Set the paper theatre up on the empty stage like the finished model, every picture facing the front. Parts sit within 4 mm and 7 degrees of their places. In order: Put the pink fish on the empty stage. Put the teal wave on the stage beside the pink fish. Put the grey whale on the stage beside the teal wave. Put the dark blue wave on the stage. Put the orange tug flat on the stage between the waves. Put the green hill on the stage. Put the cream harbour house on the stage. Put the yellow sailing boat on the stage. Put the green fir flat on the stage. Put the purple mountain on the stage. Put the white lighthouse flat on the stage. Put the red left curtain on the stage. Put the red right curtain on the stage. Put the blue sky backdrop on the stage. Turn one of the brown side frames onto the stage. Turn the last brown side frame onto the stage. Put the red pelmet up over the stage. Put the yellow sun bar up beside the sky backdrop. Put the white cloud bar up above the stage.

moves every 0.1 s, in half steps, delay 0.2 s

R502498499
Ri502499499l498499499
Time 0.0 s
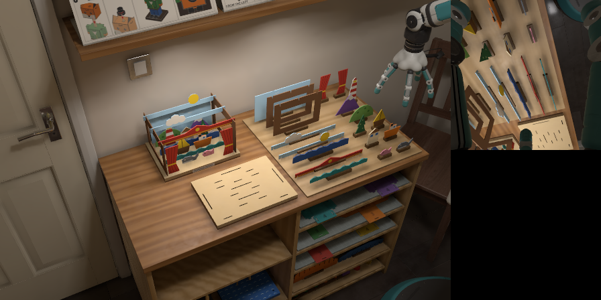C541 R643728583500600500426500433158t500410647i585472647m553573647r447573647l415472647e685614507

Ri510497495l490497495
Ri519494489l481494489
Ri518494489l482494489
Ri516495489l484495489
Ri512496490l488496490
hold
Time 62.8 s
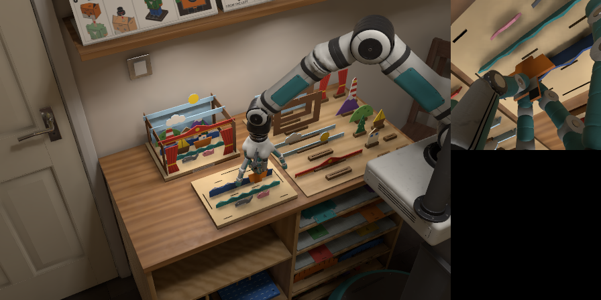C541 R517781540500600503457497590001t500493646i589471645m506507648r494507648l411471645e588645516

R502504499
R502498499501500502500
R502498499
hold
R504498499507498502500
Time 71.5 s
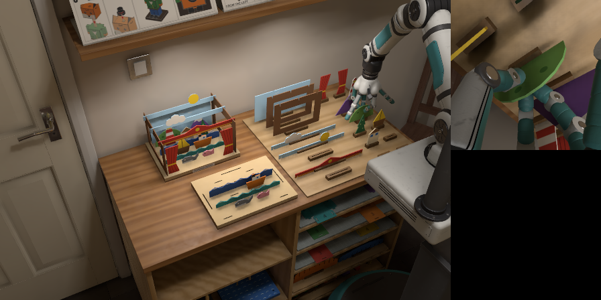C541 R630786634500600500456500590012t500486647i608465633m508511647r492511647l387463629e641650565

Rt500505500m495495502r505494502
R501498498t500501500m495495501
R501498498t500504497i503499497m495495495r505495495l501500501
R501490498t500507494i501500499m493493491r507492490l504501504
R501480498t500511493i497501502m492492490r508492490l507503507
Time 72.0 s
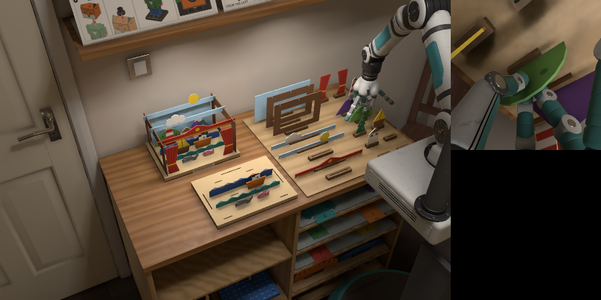C541 R630787634500600500456500590003t500491648i608465633m507508651r494507652l387463629e641650565

R501464498t500509494i495501504l507503506
R496452495t500509496i495501503m492491493r508490493l507503506
R477440484t500508496i497501502l506502504
R455436471l503501502
R427446454
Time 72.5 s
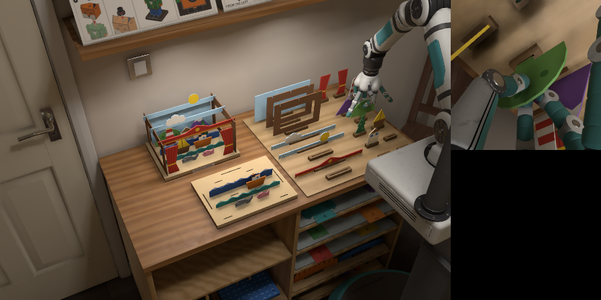C541 R630780634500600501456499590001t500493645i602467639m506507648r494507648l396467637e642646562

R404462440
R394476434
R394488432
R394496432
R392500435501500502500
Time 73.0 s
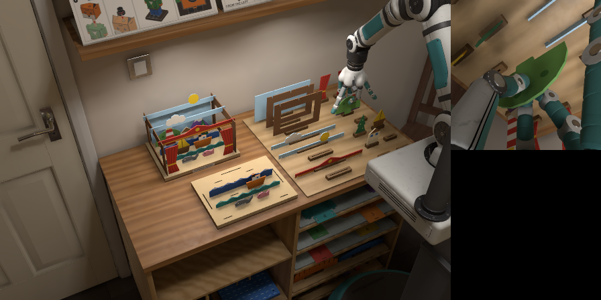C541 R608768621500600501456499590001t500493646i597469642m506507648r494507648l403469642e633636550

R394500434
R394498432i503499498m491490493r508491493l497499498
R394498432
R394500434501500502500
R394502434
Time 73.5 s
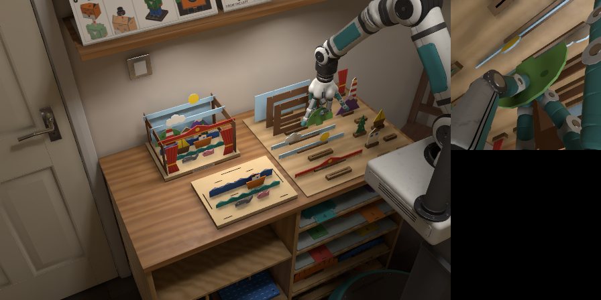C541 R577768603500600501456499590001t500493646i597469642m506507648r494507648l403469642e620635541

R394502434
R394502434
R392502435501500502500t500509495m493491493r508491493
R394502434l499499499
R394502434
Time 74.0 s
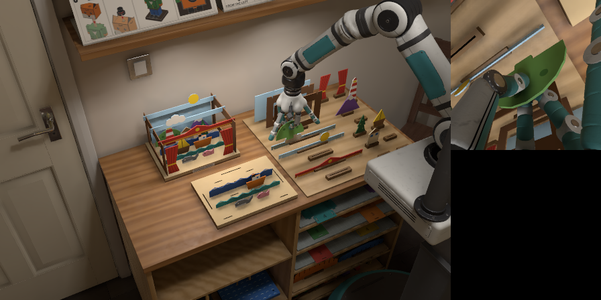C541 R547769585500600502457498590001t500492646i598468642m506506648r494506648l402468641e606639534

R394504434501500504500
R394506434
R394508434
R394512434
R397518436
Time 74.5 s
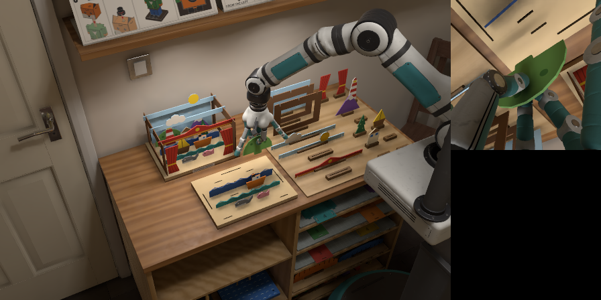C541 R516770566499600503457497590001t500492646i598468642m506506648r494506648l404468642e591648526

R402524438
R419532450501500502500
R440540463
R467538478
R487532489
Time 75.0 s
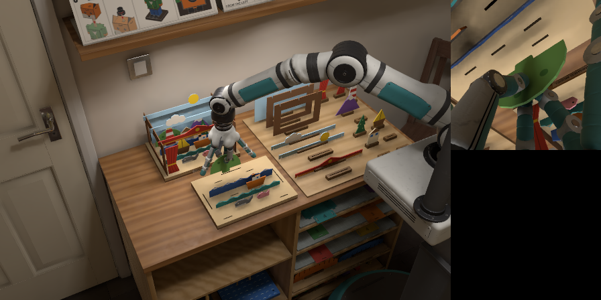C541 R488777550499600503457497590001t500492646i598468642m506506648r494506648l404468642e575667520

R499516498
R504504499
hold
hold
hold
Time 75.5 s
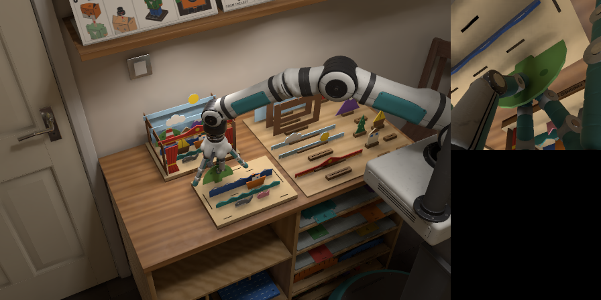C541 R483784547499600503457497590001t500492646i598468642m506506648r494506648l404468642e572676519

hold
R504496501
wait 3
R504498499507500502500
R504498501512500505500
hold
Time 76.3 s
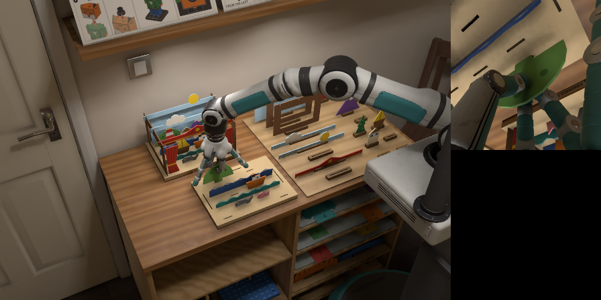C541 R483784547499600503457497590001t500492646i598468642m506506648r494506648l404468642e572675519

R502496499
hold
hold
hold
R503498497
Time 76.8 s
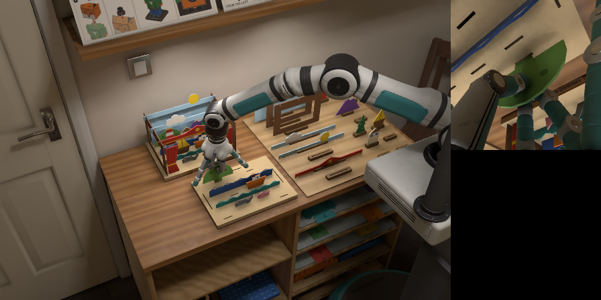C541 R483784547497600508457491590001t500492646i598468642m506506648r494506648l404468642e572673518

R503502497
R503506497
R501508498
R502508499
R502508499
R502508499
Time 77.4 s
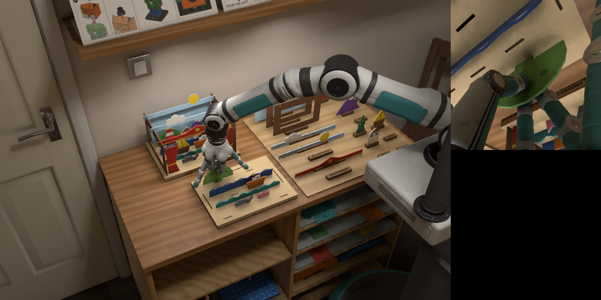C541 R483786547497600508457491590001t500492646i598468642m506506648r494506648l403468642e572674517

R504508499
hold
Rt500508495m492492493r508490492
hold
hold
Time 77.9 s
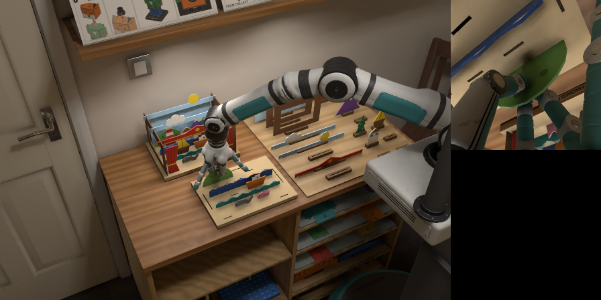C541 R483788547497600508457491590001t500492646i598468642m506506647r494506648l403468642e571676518

hold
hold
hold
hold
hold
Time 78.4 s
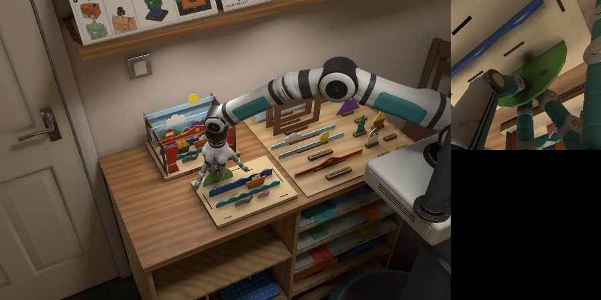C541 R483788547497600508457491590001t500492646i598468642m506506647r494506647l403468642e571676518

hold
hold
hold
Rt500504498i501500499m496496497r504495497l499500499
Rt500499500i501500500m500499500r500499500l499500500
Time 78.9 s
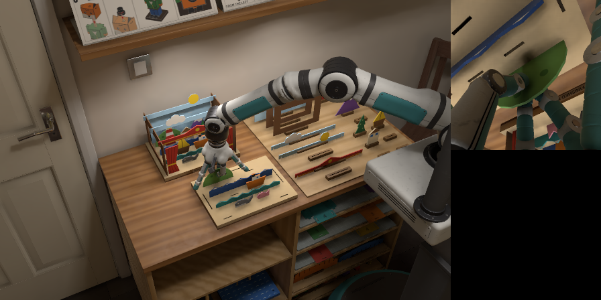C541 R483788547497600508457491590001t500492646i598468642m506506647r494506647l403468642e571676518

Rm500501500r500501500
Rm500501500r500501500
Rt500500499m500501499r500501499
R502498499t500499500m501501499r499501499
Rt500495500m503504499r497504499l499499499
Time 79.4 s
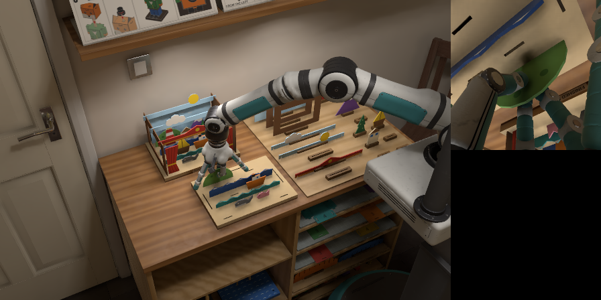C541 R483788547497600508457491590004t500490646i597469642m507507648r493507648l404469642e571676518

Rt500489500i508497494m504506499r496507499l492497494
Rt500492500i510496492m503506500l490497492
Rt500496500i512496491l490497492
Ri509497493r499502500l491497492
Ri506498495m500501500l493498494
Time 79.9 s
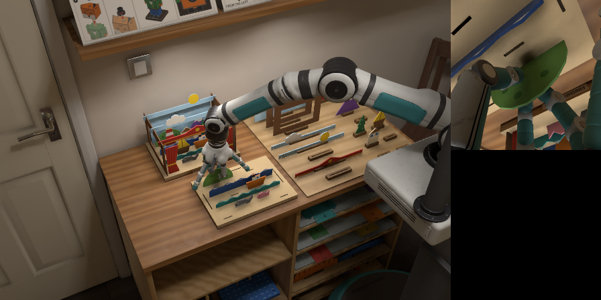C541 R483789547497600508457491590017t500482646i603467637m510512646r490513647l397466638e571676518

R502486499
R502468499
R509448502
R518432503i501500499
R541426511
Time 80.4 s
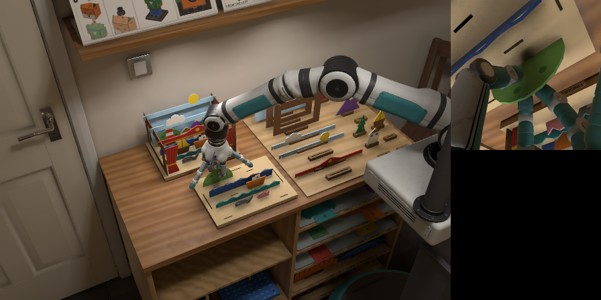C541 R483786547497600508457491590020t500482646i612464630m511514647r489514647l388464630e572674517

R572432526
R598446537
R615466540i502499498
R622484543498500499500
R622494543
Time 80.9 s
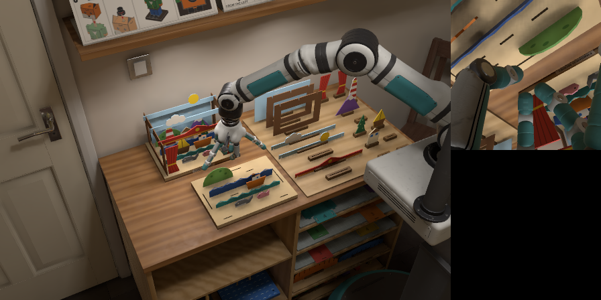C541 R497768552496600508457491590020t500482646i611464631m511515647r489514647l388464630e583653519

R622500543497500497500i501500499
R624502542497500497500
R624504542497500497500
R623502540497500497500
R623500540
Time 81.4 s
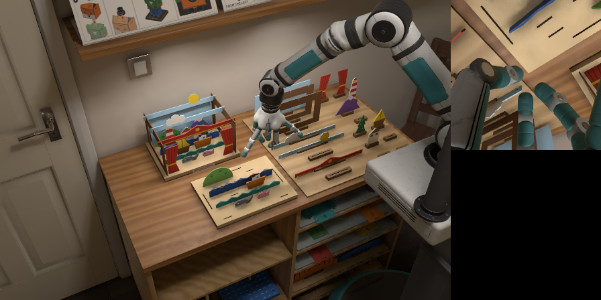C541 R531767564497600506457493590020t500482646i613463629m511515647r489514647l388464630e600637523

R624498542498500499500
R623498544497500497500
R623502544497500497500
R623506540497500497500
R623510538
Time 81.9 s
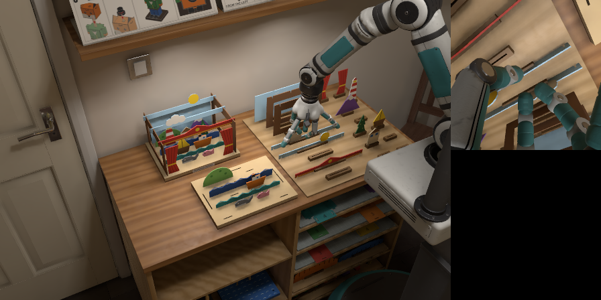C541 R565768576498600503456497590020t500482646i613464629m511515647r489514647l388464630e616629528

R622514536498500499500
R624514534
R626516533
R623518532
R614518530
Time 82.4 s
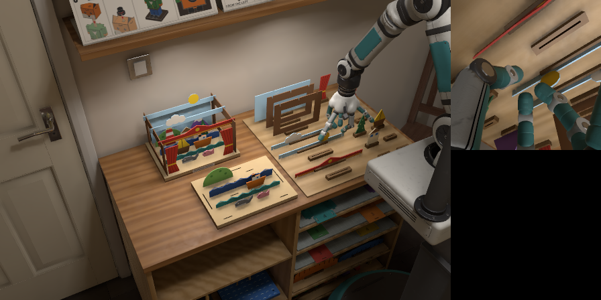C541 R599771586499600500456500590020t500482646i613464629m511515647r489514647l388464630e630626534

R601518526
R579516521
R556512515
R533508507
R513504503
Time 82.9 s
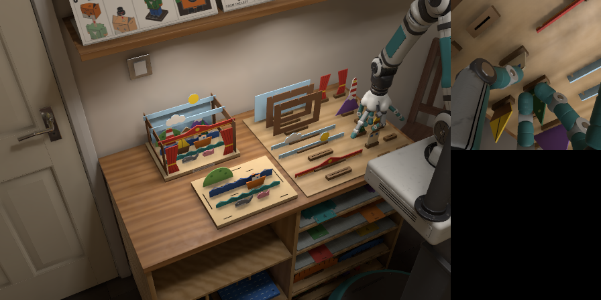C541 R628776594499600500456500590020t500482646i613464629m511515647r489515647l388464630e642628540

hold
hold
R501498498
R501508498t500503500m498497500r502497500
R499524498t500504500m497496500r503496500
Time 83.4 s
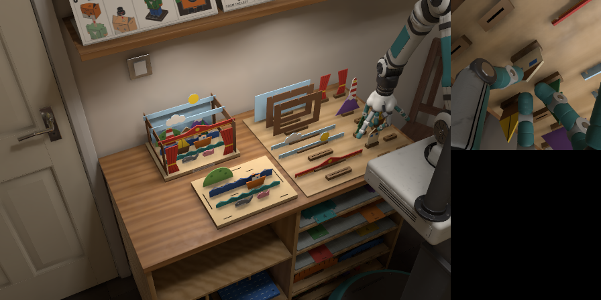C541 R632778595499600500456500590020t500482646i613464629m511515647r489515647l388464630e643628542

R500532500t500504500m497496500r503496500
R502530499t500504501m497496500r504496500
R501520498t500504501m497496500r504496500
R501508498t500505500m497496500r503496500
R501502498t500506499m496495499r504495499
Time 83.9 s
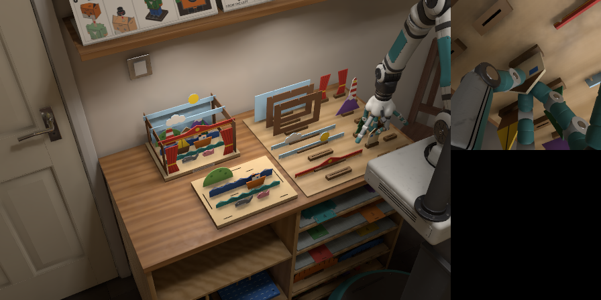C541 R632784595500600500456500590011t500486646i613464629m508511647r492511647l388464630e642632547

Rt500506500m495494502r505494502
Rt500501499
Rt500504497i498500502m496496495r504496495l501500501
R502494499t500507494i495501505m493492490r506492490l505502504
R502486499t500511493i494502505m493492489r507492489l506502505
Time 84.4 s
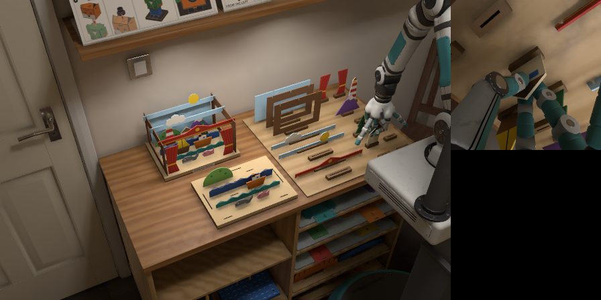C541 R632785595500600500456500590003t500492648i613464629m507508652r493508652l388464630e642633548

R501472498t500509495i494502505m493493492r507493492l506502505
R501460498t500507496i494502505l506502505
R488448495i494502505l506502505
R465436487i494502505l506502504
R436438479i494502504l506502504
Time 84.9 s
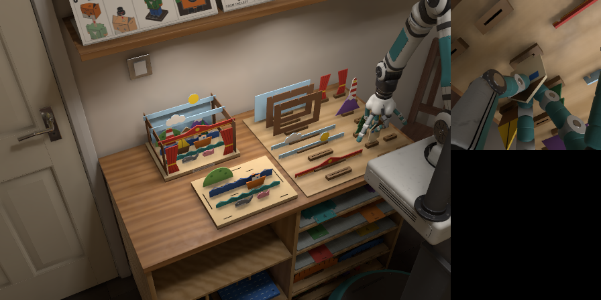C541 R632780595500600500456500590001t500493645i606465635m506507647r494507647l394466635e643629543

R407452472l507502504
R390472464500500500500l507502504
R383488460502500501500i496501502l507502504
R382498458i495502503l507502504
R384502458
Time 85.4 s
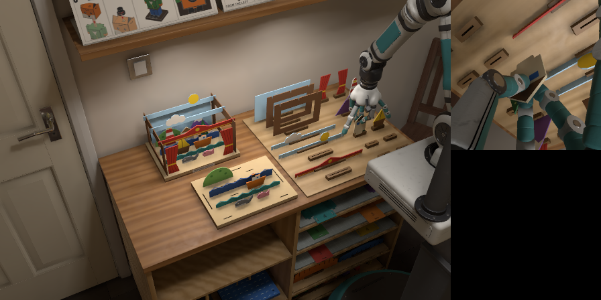C541 R612766589500600501456499590001t500493645i598468641m506507647r494507647l404469641e637623531

R386504455501500502500i495501502
R385504453501500504500
R385506453501500504500
R386506455i497501501
R386504455
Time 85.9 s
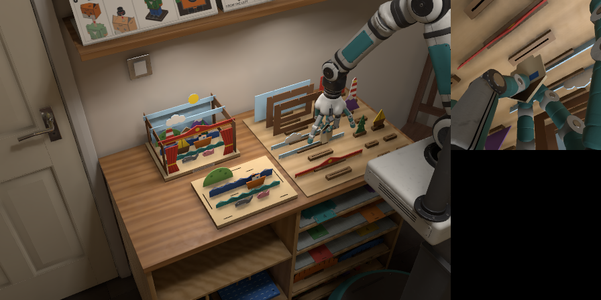C541 R579767577500600503456498590001t500493645i592470644m506507647r494507647l410471645e623626527

R385504453501500502500
R383506454
R386506455
R386508455
R386510455
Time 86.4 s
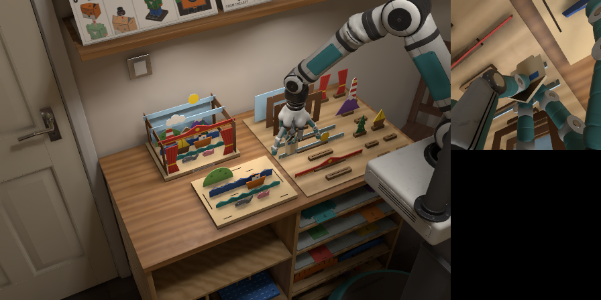C541 R546768565500600504456497590001t500493645i589471645m506507647r494507647l411471645e607633524

R388514457
R391520458
R404526461
R422534468
R448536479
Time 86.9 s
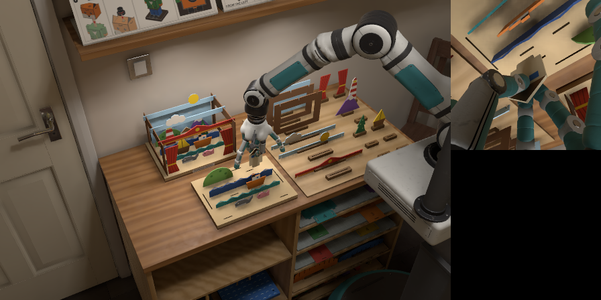C541 R514772553500600503456497590001t500493645i589471645m506507647r494507647l411471645e589647520

R476534490
R495524495
hold
R502498499501500502500
hold
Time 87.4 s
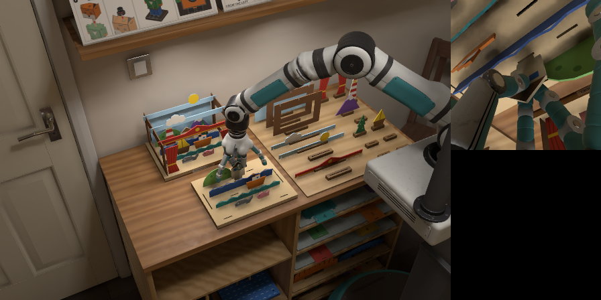C541 R501782548499600503456497590001t500493645i589471645m506507647r494507647l411471645e580659519

hold
R504500499
R504506499
R502508499
R502508499
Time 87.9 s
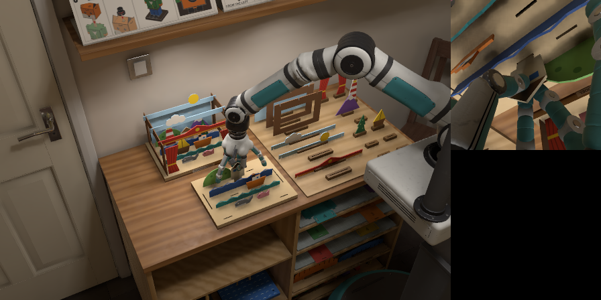C541 R501782548499600503456496590001t500493645i589471645m506507647r494507647l411471645e580658519

R504508501
R504510501498500501500
R502510499m492492494r508492494
R502508499
hold
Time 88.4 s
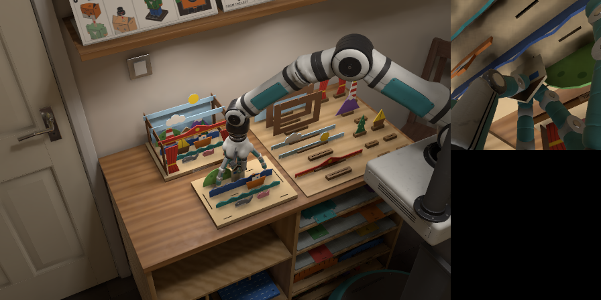C541 R501786548499600503456497590001t500493645i589471645m506507647r494507647l411471645e579660520

R504500499
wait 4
Rt500503498m496496497r504496497
Rt500499500m500499500r500499500
Rm500501500r500501500
Rm500501500r500501500
Rt500500499m500501499r500501499
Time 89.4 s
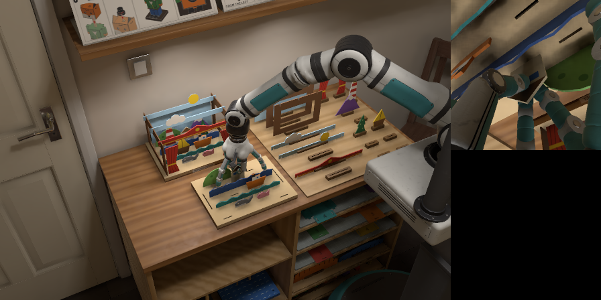C541 R501786548498600503456497590002t500493645i589471645m506508648r494508648l411471645e578661520

Rt500499499i502500499m501501499r499501499l498500499
Rt500494500i503499499m503504499r497504499l497499499
Rt500489501i513496493m504506499r496506499l487496493
Rt500491502i516495491m503505500l485495490
Rt500496501i515495490r498503500l485495489
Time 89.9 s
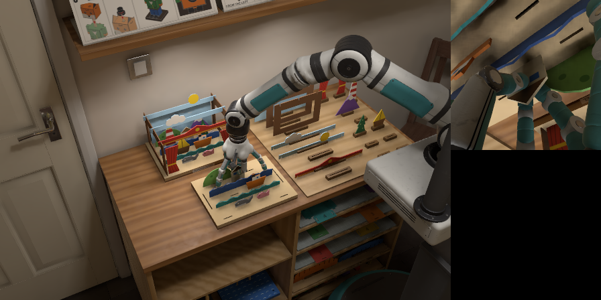C541 R501787548499600503456497590007t500490645i590471644m508510647r492510647l409471645e578661520

Ri512496491l489496491
Ri508497493l491497493
R502486499
R502468499
R506450500i503499497l499500499
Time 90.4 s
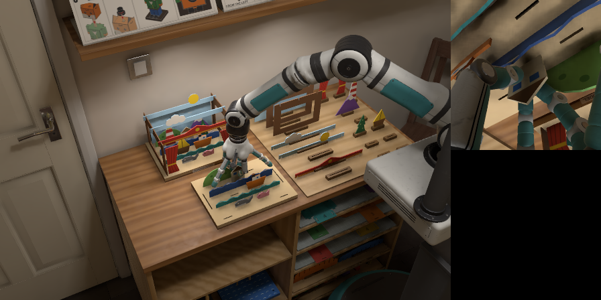C541 R501787548499600503456497590020t500482646i610464632m511514647r489515647l390464632e578661520

R511436503
R531428514
R558430529l498499498
R583442543i502500498
R600462551
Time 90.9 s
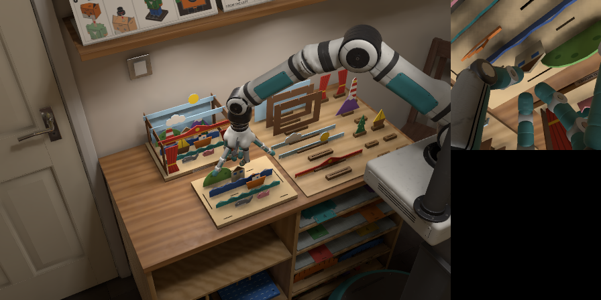C541 R504773549498600503456497590020t500482646i612463630m511514647r489515647l389464631e584652519

R609478555t500500501l499500499
R611490556
R610496558499500498500
R610498558i503499497
R612498558l498499498
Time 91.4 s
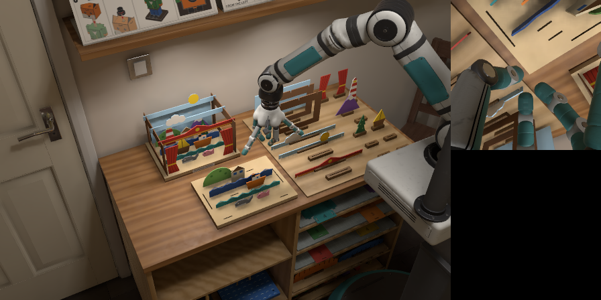C541 R531764563498600502456497590020t500482647i611464631m511515647r489515647l388464630e601636523

R611496556499500498500
R609496557
R609498557i502499498l499500499
R611502556
R611506556499500498500
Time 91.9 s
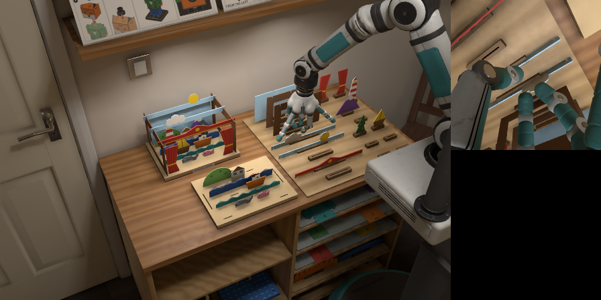C541 R561764580498600501456498590020t500482647i612464630m511515647r489515647l387463629e616630529

R611508556i500500499
R611508556
R611510556
R611510556499502498500i503499497
R611512554i504499496
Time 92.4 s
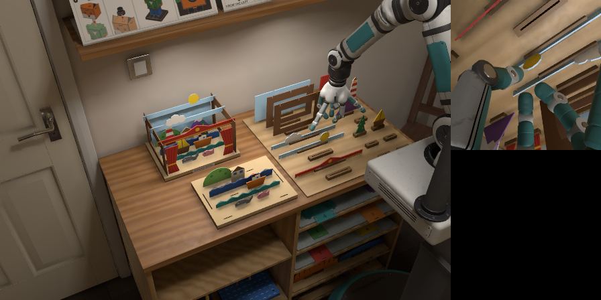C541 R592766595499600501456499590020t500482647i611464631m511515647r489515647l387464629e628628535

R611512556i504499496
R611512554i504499496
R608514553
R599516549
R585518543
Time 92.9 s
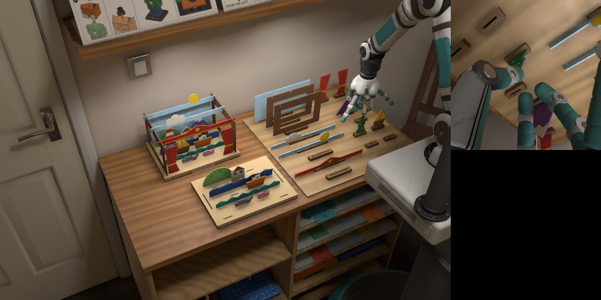C541 R622769611499600500457500590020t500482647i610464632m511515647r489515647l387464629e640631545

R565518532i503499497
R543518521
R524514512
R509506504i502499498
hold
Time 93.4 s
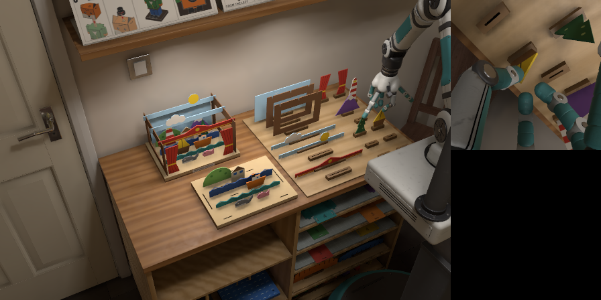C541 R643775621499600500457500590020t500482647i612464630m511515647r489515647l387464629e649636553

hold
Ri500500499
hold
hold
R499498496i503499497
